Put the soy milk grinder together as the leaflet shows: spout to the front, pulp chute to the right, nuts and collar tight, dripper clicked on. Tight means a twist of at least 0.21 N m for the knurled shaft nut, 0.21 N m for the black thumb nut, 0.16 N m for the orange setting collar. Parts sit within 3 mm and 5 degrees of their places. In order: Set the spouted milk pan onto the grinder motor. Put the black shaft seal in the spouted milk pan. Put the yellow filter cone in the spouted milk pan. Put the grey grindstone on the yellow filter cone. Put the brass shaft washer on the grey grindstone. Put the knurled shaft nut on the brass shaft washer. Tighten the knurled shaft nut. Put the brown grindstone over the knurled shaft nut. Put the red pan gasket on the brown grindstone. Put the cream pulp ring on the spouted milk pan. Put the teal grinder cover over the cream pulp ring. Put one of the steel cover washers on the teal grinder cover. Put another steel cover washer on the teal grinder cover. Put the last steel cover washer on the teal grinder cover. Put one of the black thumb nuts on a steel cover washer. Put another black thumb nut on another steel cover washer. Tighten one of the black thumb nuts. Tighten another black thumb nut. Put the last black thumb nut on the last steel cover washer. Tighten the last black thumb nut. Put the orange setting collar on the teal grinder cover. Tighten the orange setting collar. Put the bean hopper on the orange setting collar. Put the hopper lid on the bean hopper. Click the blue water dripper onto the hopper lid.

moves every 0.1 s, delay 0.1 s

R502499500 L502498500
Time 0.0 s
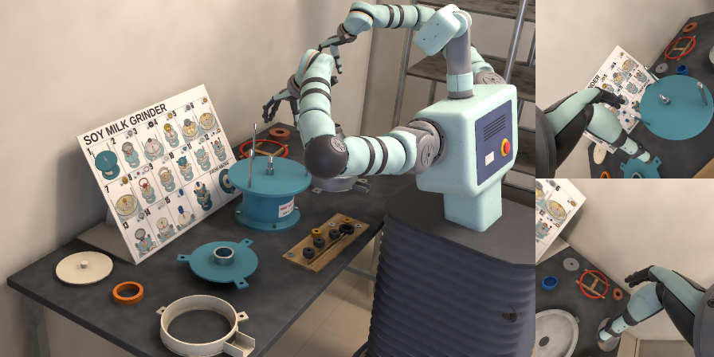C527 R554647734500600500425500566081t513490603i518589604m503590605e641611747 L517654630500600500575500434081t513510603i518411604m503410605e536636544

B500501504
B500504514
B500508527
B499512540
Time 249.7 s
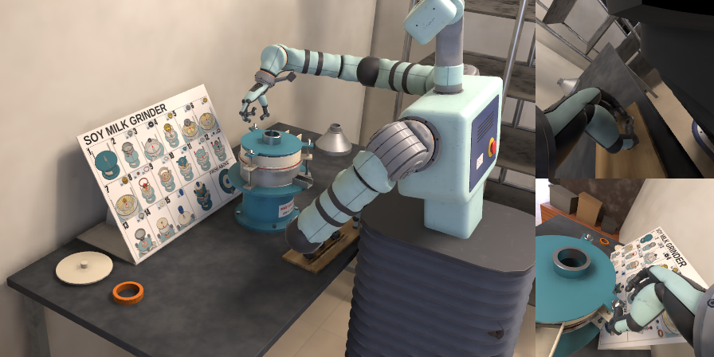C527 R499675683513597480416500446020t514517591i514562592m505536562e585640705 L578738645500600500457500410008t514476591i515448592m505463557e530694562

hold
Lt501493497i501507497m500500498
Lt501492496i501508496
L501496499
L501490499t501491496m500499498
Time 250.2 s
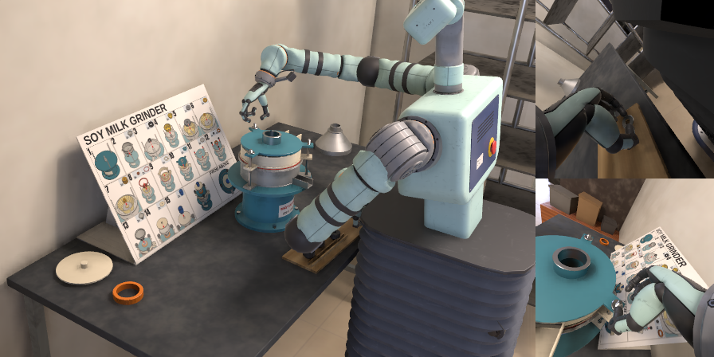C527 R499675683513597480416500446020t514517591i514562592m505536562e585640705 L578737645500600500457500410008t514476591i516448592m505463555e530694562

L500483499
L500477499
L498470500500500499500
L496463501
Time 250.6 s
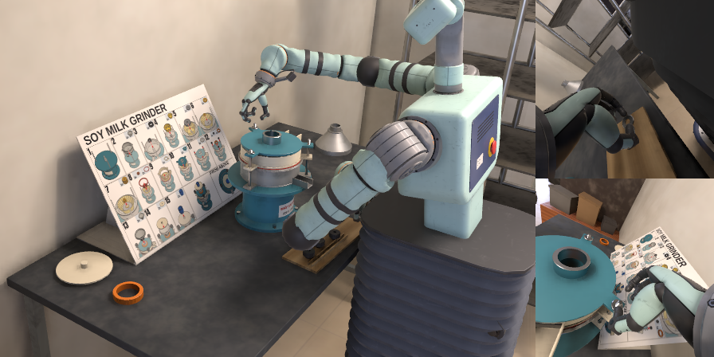C527 R499675683513597480416500446020t514517591i514562592m505536562e585640705 L578729645500600500457500410009t514476591i515448592m505462554e527691564

L493460503499500498500
L490459504498500498500
L487461504498501498500
L484462505499501497500
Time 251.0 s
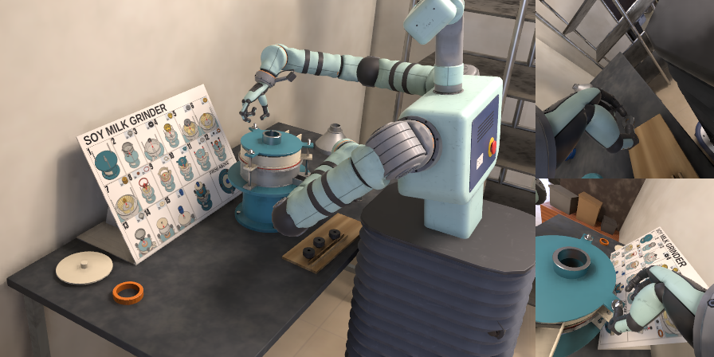C527 R499675683513597480416500446020t514517591i514562592m505536562e585640705 L574712647503600499457500410009t514476591i515448592m505462554e519682569

L482463506499500497500
L480464506498500497500
L478465507498501497500e485475506
L476466508498501497500e487477504
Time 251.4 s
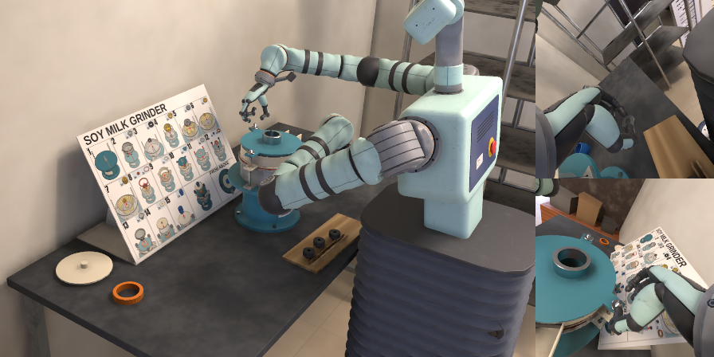C527 R499675683513597480416500446020t514517591i514562592m505536562e585640705 L565696649508600497456500410009t514476591i515448592m505462554e511670572

L476468509498501496500
L474469509498500496500
L473470509498500496500
L471471509498501496500
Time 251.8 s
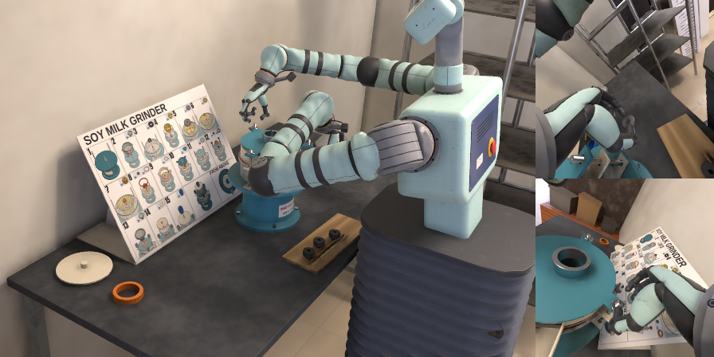C527 R499675683513597480416500446020t514517591i514562592m505536562e585640705 L554682653513599494455500410009t514476591i515448592m505462554e506660573

L471475510498501496500
L471479510498501496500
L476488508498501497500
L486501504498500498500
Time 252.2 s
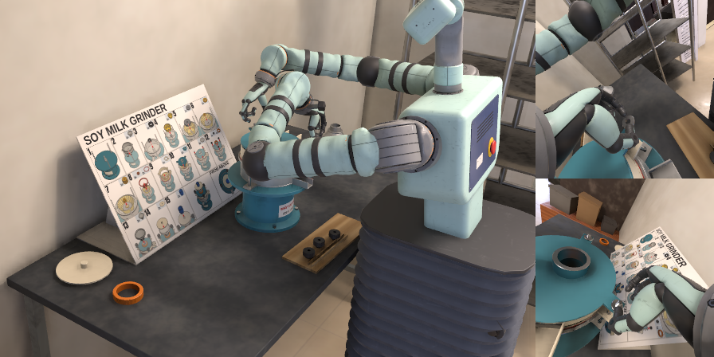C527 R499675683513597480416500446020t514517591i514562592m505536562e585640705 L541673657520598490454500411009t514476591i515448592m505462554e504652575

L495507501499500499500
L499504500
hold
hold
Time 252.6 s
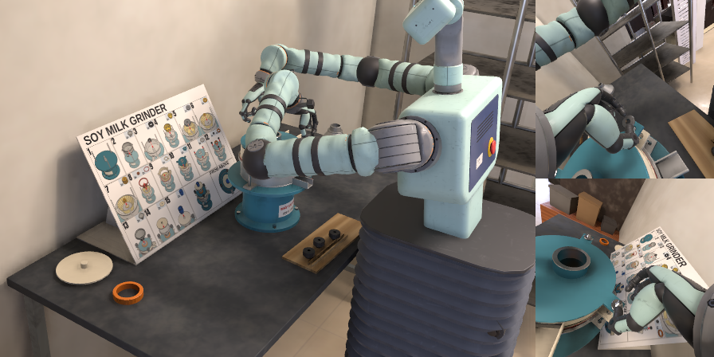C527 R499675683513597480416500446020t514517591i514562592m505536562e585640705 L538675658521597489453500411009t514476591i515448592m505462554e504653575

hold
L500499500
L499500500
L500503500
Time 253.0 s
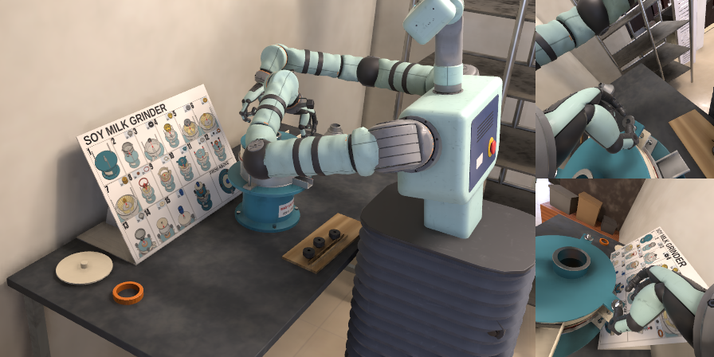C527 R499675683513597480416500446020t514517591i514562592m505536562e585640705 L538675659521597489454500411009t514476591i515448592m505462554e504654575

L501505499
L501506499
L501507499
L501507499
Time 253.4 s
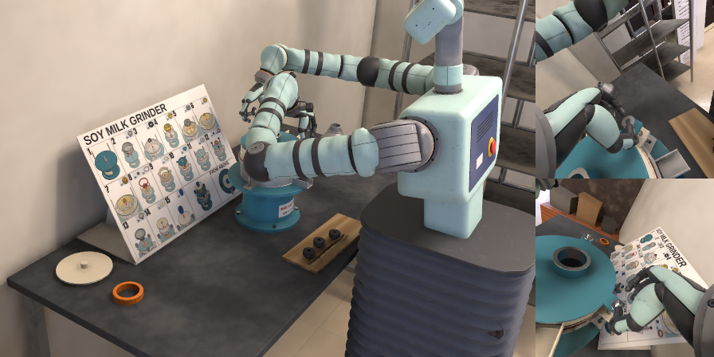C527 R499675683513597480416500446020t514517591i514562592m505536562e585640705 L538678659521597489454500411009t514476591i515448592m505462554e505656575

L501506499e504509500
hold
hold
L501499499
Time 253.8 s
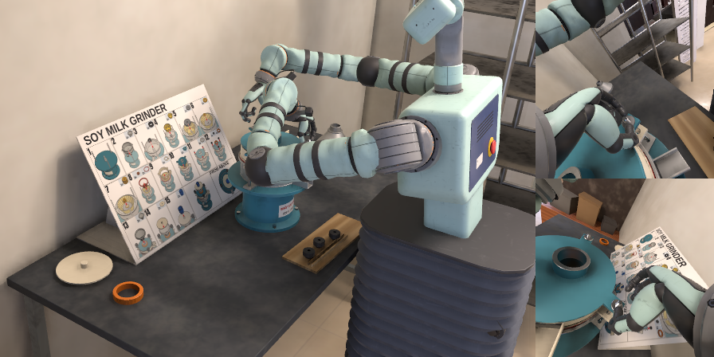C527 R499675683513597480416500446020t514517591i514562592m505536562e585639705 L538680659521597489454500411009t514476591i515448592m505462554e506658575

hold
Lt501493497i500507497m500500499
Lt500498499i500502499
L501499499500499500500t500501500i500499500m500500501
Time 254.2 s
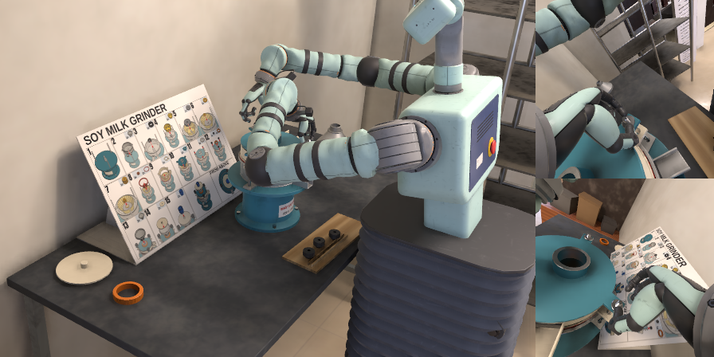C527 R499675683513597480416500446020t514517591i514562592m505536562e585639705 L538680659521597489454500411009t515476591i515448592m505462553e506658575

Lt500502500m500500501
Lt499503500i500498500
Lt499505500i499493500m500501502
Lt499506500i499491500m500501505
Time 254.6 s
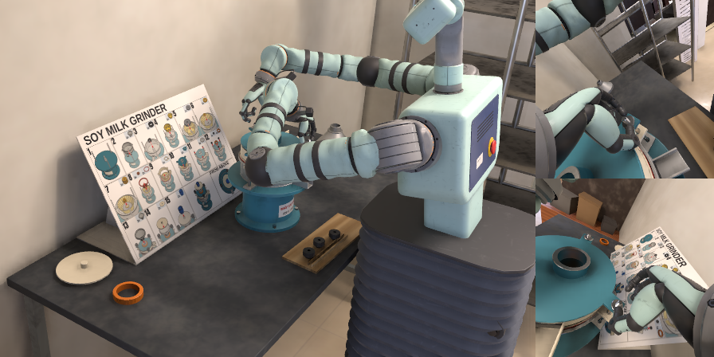C527 R499675683513597480416500446020t514517591i514562592m505536562e585639705 L538680659521597489454500411013t514479591i515445592m505463554e506658574

Lt500504499m500501506
L501497499m500500505
L501491499500501500500m500500504
L500485499
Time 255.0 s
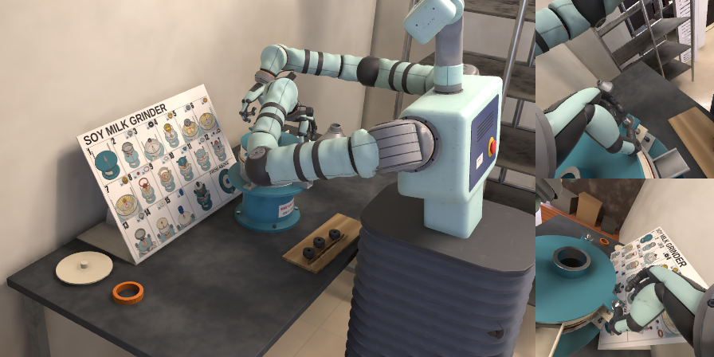C527 R499675683513597480416500446020t514517591i514562592m505536562e585639705 L538679659521597489454500411020t514483590i514438592m505463561e505657575

L500484499
L501487499
L501492500
hold
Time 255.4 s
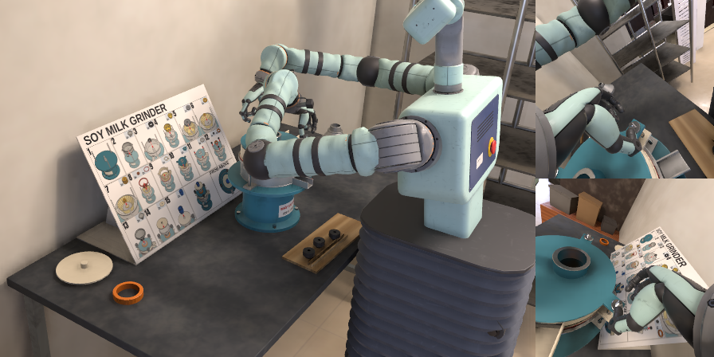C527 R499675683513597480416500446020t514517591i514562592m505536562e585639705 L537674659521597489454500411020t514483590i514438592m505463562e504654575

L501498499
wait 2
Lt500501503i500497504m500500504
Lt500508511i501489511m499497519
Lt502519514i503479513m499479536
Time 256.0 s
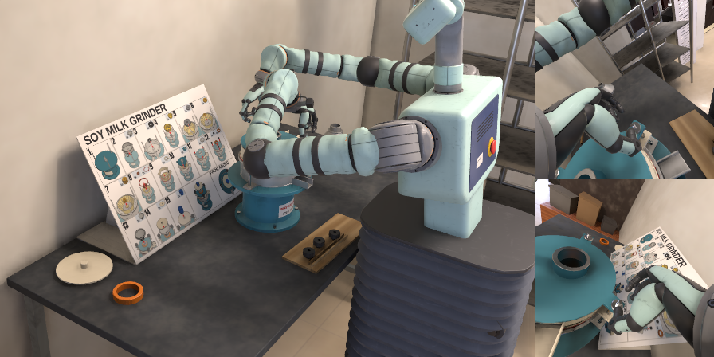C527 R499675683513597480416500446020t514517591i514562592m505536562e585639705 L538674659521597489454500411024t514485594i514434597m505464568e504653576

Lt500524509i505479507m500459536
Lt500518503i505488501m501451523
Lt498509499i504495498m501468507
Lt498504499m501482501
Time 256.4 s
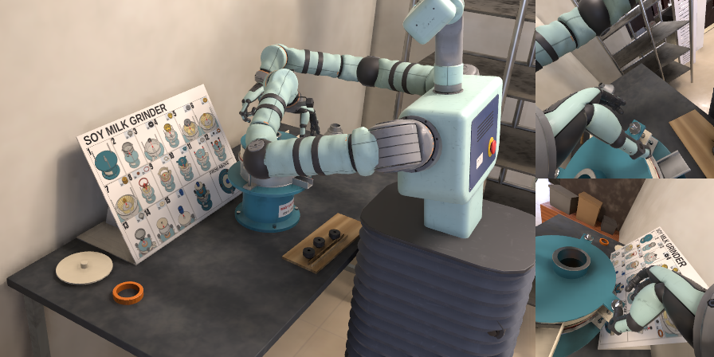C527 R499675683513597480416500446020t514517591i514562592m505536562e585639705 L538674659521597488454500411079t514508604i519416606m505417605e504654575

hold
hold
Lt500501500
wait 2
L497487497502497501500t500492502i500501500m500503500
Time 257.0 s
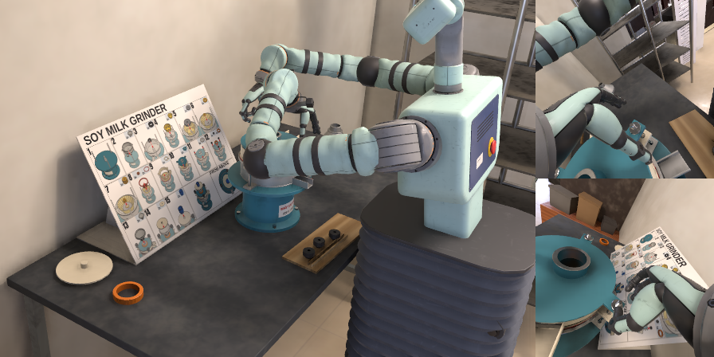C527 R499675683513597480416500446020t514517591i514562592m505536562e585639705 L538674659521597488454500411081t512511603i520415606m506410606e504653575

L491476494504494501500t500487502i500506500m500508500
L480477489507489502500t500485501i500509500m500512500
L468484483510485503500t500489500m500511500
L460494479511483504500t500491500i500507499m500511500
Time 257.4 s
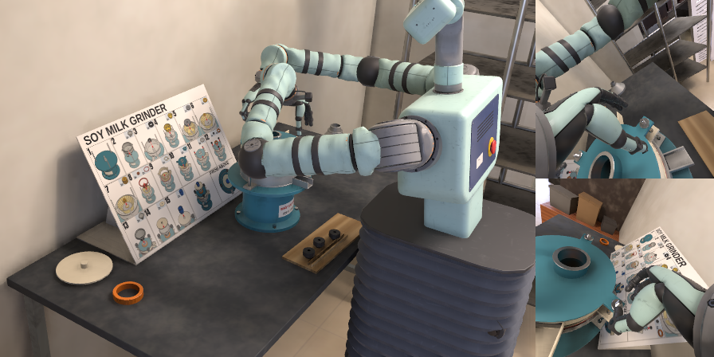C527 R499675683513597480416500446020t514517591i514562592m505536562e585639705 L529666655519598502468508405060t513496605i520424606m506421606e501651565

L456503478511482505500t500497500i500508500m500511500e498519456
L456508478511482506500t500495500i500503500m500505500e503522458
L459510479510482507500i500504500m500504500e506521461
L468509484508484507500t500499500i500500499
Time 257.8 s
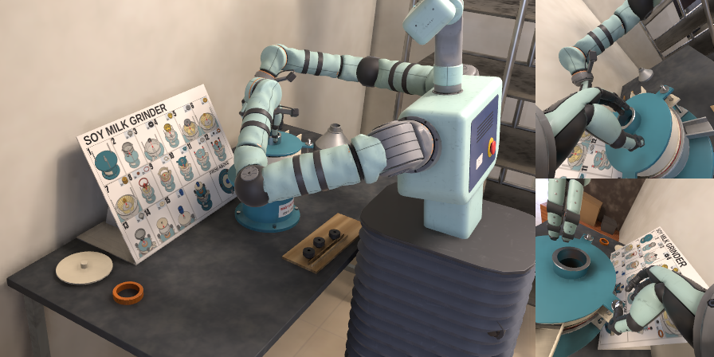C527 R499675682513597480416500446020t514517591i514562592m505536562e585640705 L509669645507597522494523403048t513490605i520430606m506430606e502659546

L479507489506488505500t500495499i500503499m500504499
L490503494503493503500t500501500i500501500m500501500
Lt500495499i500504500m500503499
Lt500501500i500501500m500499500
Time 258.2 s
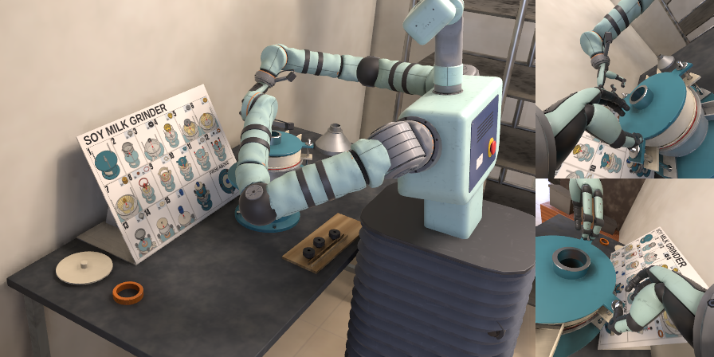C527 R499675682513597480416500446020t514517591i514562592m505536562e585640705 L503671642499596528504528404043t513488605i520433605m506433605e503663540

Lt500501500
Li500499500
Li500499500
L502499500
L502499501
hold
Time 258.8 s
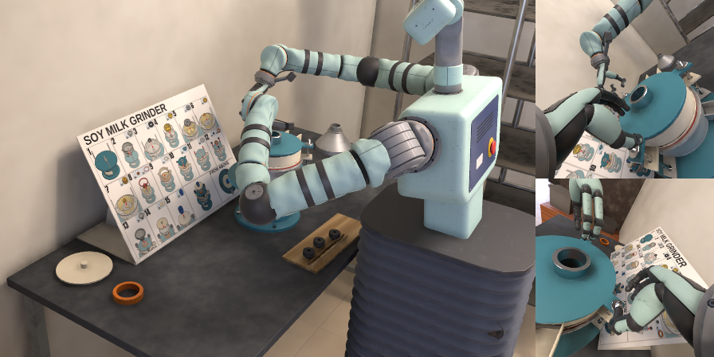C527 R499675682513597480416500446020t514517591i514562592m505536562e585640705 L503671643499596528504528404044t513489605i520433605m506432605e503663541

hold
hold
L501499499
L501502499
L501504500
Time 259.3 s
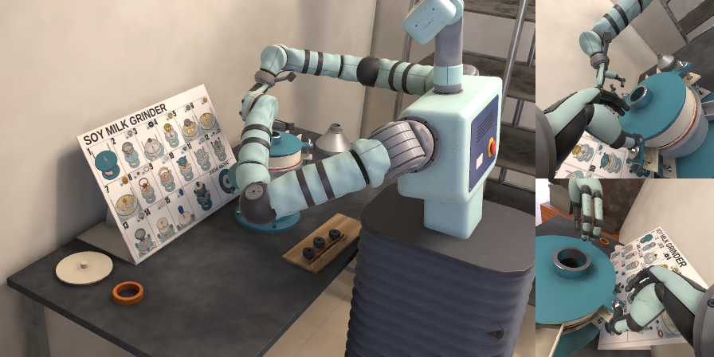C527 R499675682513597480416500446020t514517591i514562592m505536562e585640705 L503672643499596528504528404044t513489605i520433605m506432605e504663540

L501504500
L501504500
L501504500
L501504499
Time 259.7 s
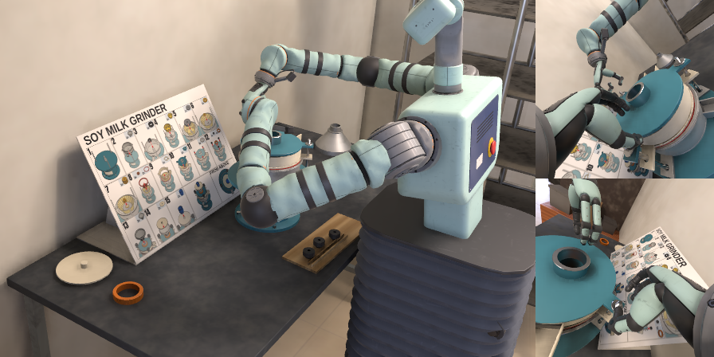C527 R499675682513597480416500446020t514517591i514562592m505536562e585640705 L503674643499596528504528404044t513489605i520433605m506432605e504665540

L501503499
L501502500
L501501501
L501499502
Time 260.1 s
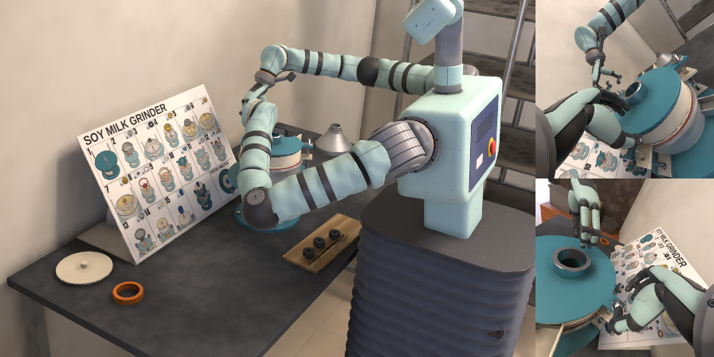C527 R499675682513597480416500446020t514517591i514562592m505536562e585640705 L503676643499596528504528404044t513489605i520433605m506432605e505666540

L501498503
L501499502
L501499502
hold
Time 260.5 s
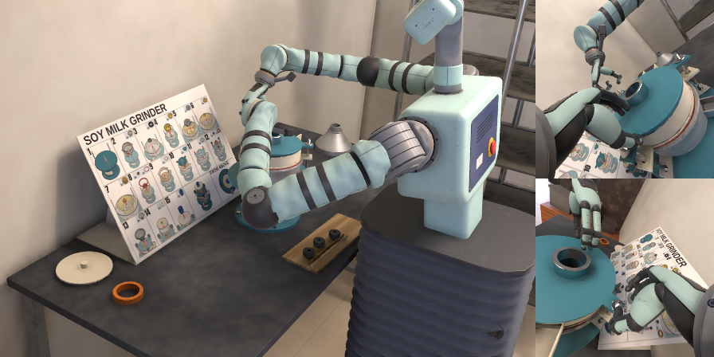C527 R499675682513597480416500446020t514517591i514562592m505536562e585640705 L503676644499596528504528404044t512489605i520433605m506432605e505666541

L501499501
L500499502
hold
hold
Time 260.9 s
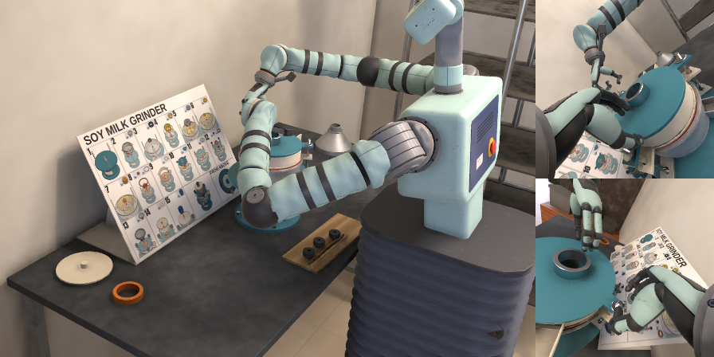C527 R499675682513597480416500446020t514517591i514562592m505536562e585640705 L502676645499596528504528404044t513489605i520433605m506432605e505666542

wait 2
Rt500499502i500503503m500500503
Rt501493509i501511510m499503517
Rt502482513i503520513m499517534
Rt500476510i505521509m500545538
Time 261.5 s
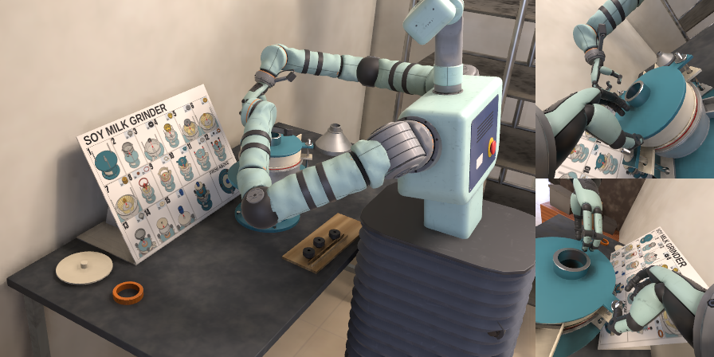C527 R499675682513597480416500446028t514513597i514569599m505537573e585640705 L502676645499596528504528404044t513489605i520433605m506432605e505666542

Rt499481504i505515502m501546525
Rt498490500i504507499m501536509
Rt499496499m501518500
hold
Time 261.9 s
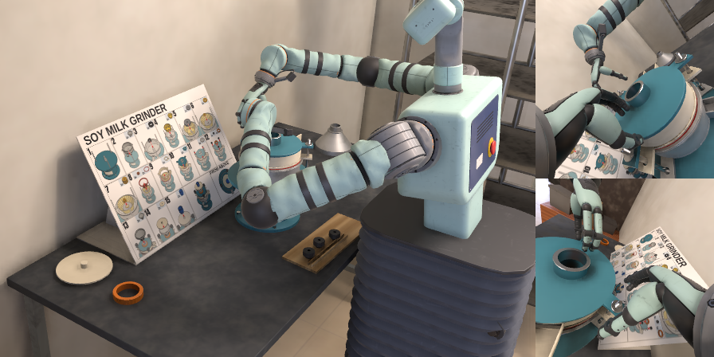C527 R499675682513597480416500446081t513491604i519589604m505585606e585640705 L502676645499596528504528404044t513489605i520433605m506432605e505666542

hold
hold
hold
Rt500502500i500494501m500497500 L502489498
R501499500500499500500t500507501i500489501m500491500 L502480495
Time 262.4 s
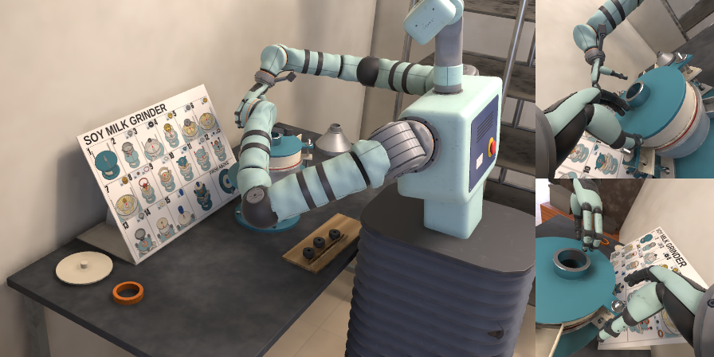C527 R499675682513597480416500446081t513490603i520589604m506590605e585640705 L502676645499596528504528404044t513489605i520433605m506432605e504665542

Rt499513501i500486501m500487500 L500478494
R502498499t499514500i500488500m500487500 L496480491499499500500
Rt500512500i500489500m500488500 L488489481498497500500
R501498499500501500500t500505500i500496500m500490500 L481499470498495500500
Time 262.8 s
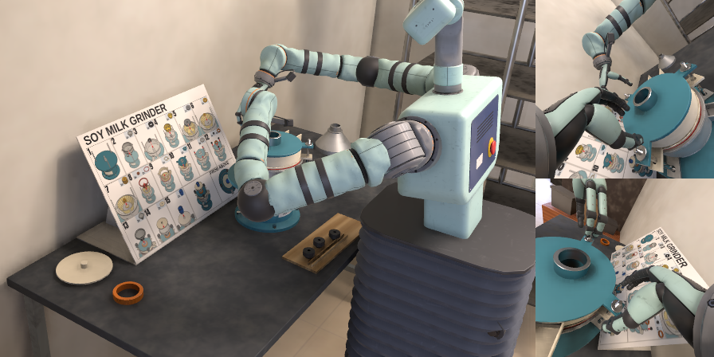C527 R499675683513597480416500446058t513504604i520573605m506576605e585639705 L501667641498596527505527404044t513489605i520433605m506432605e502659538

R501498499t500506500i500496500m500495500 L476508463497494500500e507500468
Rt500503500i500499500m500501500 L474515460496495500500
Rt500507500i500497500m500499500 L475521461496495500500
Rt500502500i500499500m500498500 L477525464497495500500
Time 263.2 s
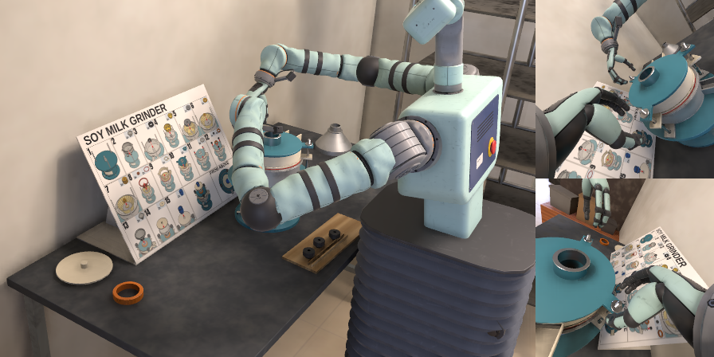C527 R499675682513597480416500446047t513510604i520568605m506570605e585639705 L490673624497597522513522403044t513489605i520433605m506432605e507659522

Rt500503500i500498500 L480530469497495499500
Rt500499500i500499500 L484534475497496499500
Ri500500499 L490531484498497500500
Ri500501500 L496524492e508515498
